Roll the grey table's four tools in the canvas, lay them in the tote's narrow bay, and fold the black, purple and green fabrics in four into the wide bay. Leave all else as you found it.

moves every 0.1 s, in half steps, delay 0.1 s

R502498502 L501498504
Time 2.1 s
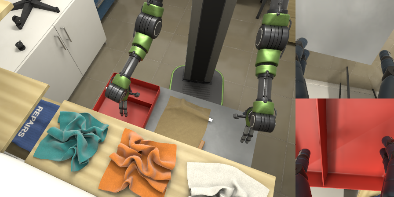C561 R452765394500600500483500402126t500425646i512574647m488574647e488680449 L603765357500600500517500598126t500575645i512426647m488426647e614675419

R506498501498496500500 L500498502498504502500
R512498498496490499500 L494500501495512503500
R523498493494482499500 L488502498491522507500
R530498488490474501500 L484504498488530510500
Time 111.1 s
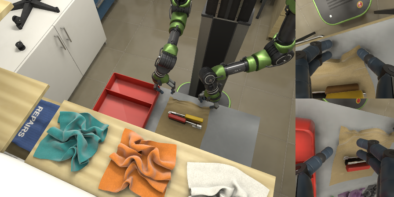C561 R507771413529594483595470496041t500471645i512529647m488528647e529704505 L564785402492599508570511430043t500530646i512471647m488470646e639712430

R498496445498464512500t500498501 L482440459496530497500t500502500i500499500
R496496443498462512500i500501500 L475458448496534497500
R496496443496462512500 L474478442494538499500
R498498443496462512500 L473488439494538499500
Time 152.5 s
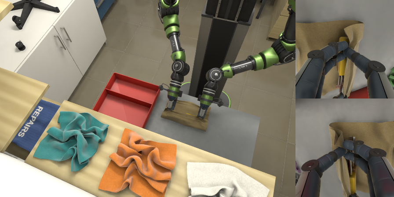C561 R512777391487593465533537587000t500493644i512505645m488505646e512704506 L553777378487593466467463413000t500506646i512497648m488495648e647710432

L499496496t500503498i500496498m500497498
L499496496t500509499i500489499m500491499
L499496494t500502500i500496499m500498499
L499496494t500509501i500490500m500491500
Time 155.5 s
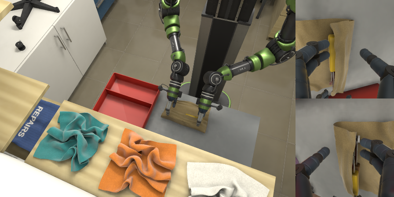C561 R511775389487593465533537587055t500463646i512536647m488536647e513704505 L550773372490596473465471411055t500537645i512465646m488465646e642711433

R499492494506500499500 L500496498508500497500
R501490492513500496500 L499494496515500496500
R502484486524500491500 L497494492521500495500
R502482484530500488500 L496492489527500494500
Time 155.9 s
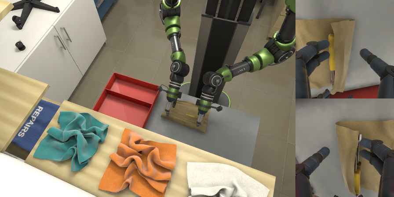C561 R511774387488595470534533588056t500463646i512536647m488536647e514705503 L550772371491597479465478409055t500537645i512465646m488465646e640712433

R505478481535500485500 L496492487531502493500
R505482481535498485500 L496492487533502493500
R505484482535498485500 L496492487533502493500
R504488484535498485500 L496494489531500493500
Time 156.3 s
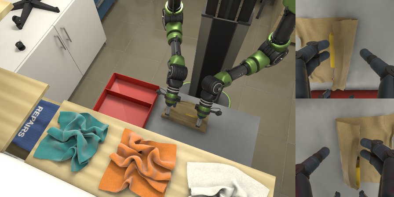C561 R512771384497599489536511593056t500463646i512536647m488536647e518709494 L549771370496600498464497407055t500537645i512465646m488465646e633713432

R504492484535498485500 L496496489531502493500
R502496484535500485500 L496498489531502493500
R500498486537500485500 L496500489533502493500
R500502486537500485500 L496500489533502493500
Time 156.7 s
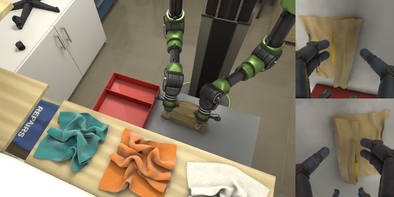C561 R512770382507599510535488593056t500463646i512536647m488536647e519712481 L548771368500598518463517408055t500537645i512465646m488465646e624714427

R500504488535498485500 L497504492533502493500
R502508488535498485500 L497506492531502493500
R502512488535498485500 L499512492531502493500
R502518488533500485500 L497518492531504493500
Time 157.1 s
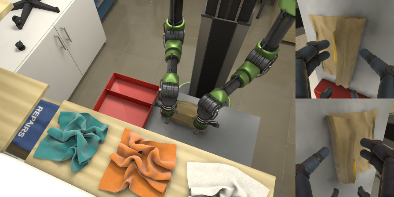C561 R512771380516594531532465588056t500463646i512536647m488536647e519714466 L548772367506593537464537414055t500537645i512465646m488465646e616713420

R501532492528500486500 L499530494527504492500
R503544494524500489500 L500542498523502493500
R502546498515498494500 L502542502515500496500
R502538500508498497500 L502534502508500497500
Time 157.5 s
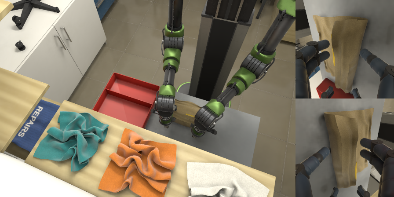C561 R513777379523585547528448580056t500463646i512536647m488536647e517713453 L547777366511585552464552423055t500537645i512465646m488465646e609712412

R501524504 L502520502
R502514502 L502512502
R503508505 L503510507
R503508505 L503510508
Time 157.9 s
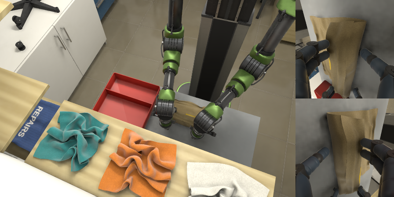C561 R513782379524584549527445579056t500463646i512536647m488536647e517713450 L547781366512583554465555424055t500537645i512465646m488465646e607711410

R503506508 L504506511
R504504511 L506502513
R504502513 L506500515
R506500513 L506500515
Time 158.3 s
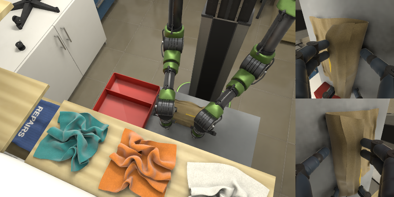C561 R513783380523584549527446579056t500463646i512536647m488536647e517713451 L548783368511583554465554424055t500537645i512465646m488465646e608711411

R504498511 L504500513
R503498508 L504500511
hold
hold
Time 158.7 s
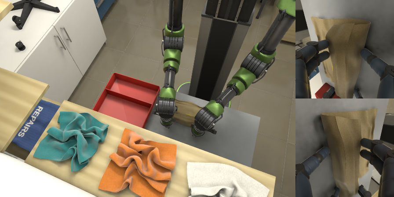C561 R514783382523584549527446580056t500463646i512536647m488536647e517713453 L549783370511583554465554424055t500537645i512465646m488465646e609712413

R502500502 Li500499500
hold
hold
hold
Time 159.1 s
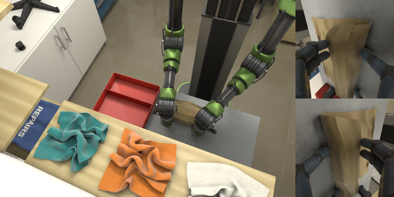C561 R514783382523584549527446579056t500463646i512536647m488536647e517713453 L549783370511583554465554424056t500537645i512464646m488465646e609712413

hold
R500496502498500502500t500496500i500504500m500504500 L500496502496500501500t500504500i500496500m500495500
R501496504493502503500t500488500i500512500m500512500 L500494502492500501500t500513500i500488500m500487500
R501494508487502504500t500480500i500520500m500520500 L501494504488500502500t500521500i500480500m500479500
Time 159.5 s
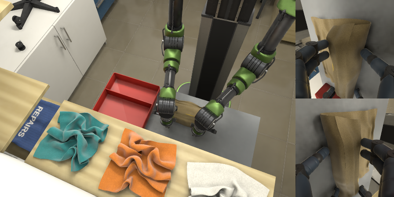C561 R514783382523584549527446580059t500461646i512537647m488538647e517713453 L549783370511584553465553423059t500539645i512462646m488463647e610712413

R501492510485502506500t500474500i500526500m500526500 L501494506486498502500t500526500i500477500m500477500
R502492512483500506500 L503494507483498504500i500481500m500481500
R502496512483500506500t500484499i500513499m500513499 L503496507481498503500t500515499i500487500m500487500
R502500510483500506500t500489498 L501500506481498503500t500511499
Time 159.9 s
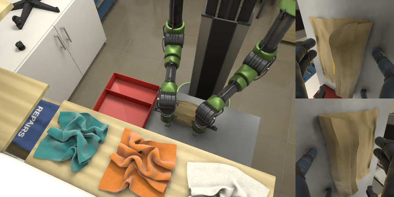C561 R514781383521589540530455584109t500437646i512563647m488563647e518714460 L549781370509589545464545418108t500563646i512438647m488438647e613713417

R502500510483502508500t500495499 L501500506483498504500t500505499
R503500508483502508500t500499500 L501500508483498506500t500501500
R504502511483500506500t500502500 L504502511483500506500t500498500
R504504511483500506500 L504502511483500508500
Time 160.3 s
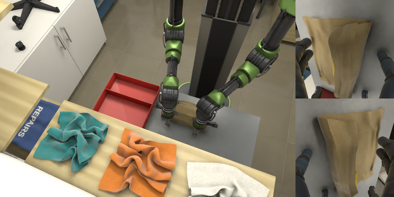C561 R514782384517594531532465588119t500430645i512567647m488567647e519714467 L549782371506593535464535414120t500570645i512433647m488433647e617713421

R504504511483500506500 L505502509483498508500
R504504511483502508500 L505504509483498506500
R504504511483502508500 L503504508481498505500
R505504509483502508500 L502504510481498505500
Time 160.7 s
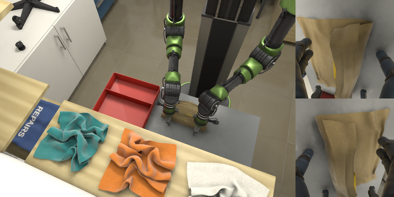C561 R515783386513597521534476591118t500432645i512567647m488567646e519713475 L550783372502597525464524410118t500568645i512433647m488433647e622714426

R504504511483500506500 L502504510483498508500
R505504509481500505500 L504504511483500508500
R502504510481500505500 L504504511483500508500
R503504508483502506500 L505504509483500508500
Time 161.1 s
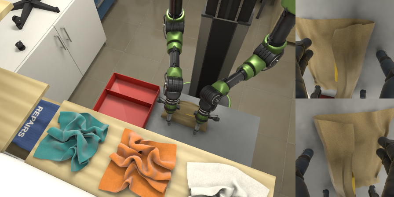C561 R515784387509599510535487593118t500432645i512567647m488567646e519712482 L550783373498599515463513408118t500568645i512433647m488433647e627713429

R503504508483502508500 L502504510483498508500
R505504509483502508500 L503506508483498506500
R505504509483500506500 L503504508483498506500
R503502507485500504500 L503504507485500506500
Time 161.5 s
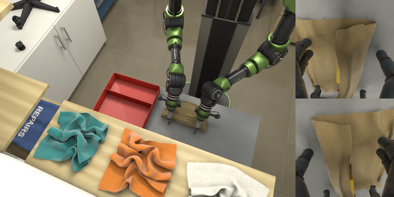C561 R516785388505600500536499593118t500432645i512567647m488567646e519711488 L550784375494600504464502407118t500568645i512433647m488433647e632713432

R503502505489500504500 L501502506489500504500
R501504504493500503500 L501504504
R502506502 L502504500
R500508500 L502508500
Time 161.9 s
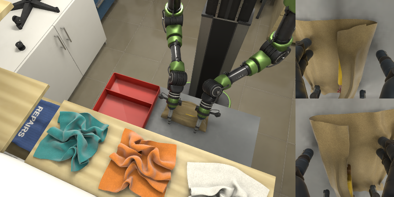C561 R516785389503600494536505593118t500432645i512567647m488567646e518710492 L550785375492600498464495407118t500568645i512433647m488433647e635712433

R500508500 L502508500
R500510500 L500510502
R502510502 L500510502
R502508502 L500508502
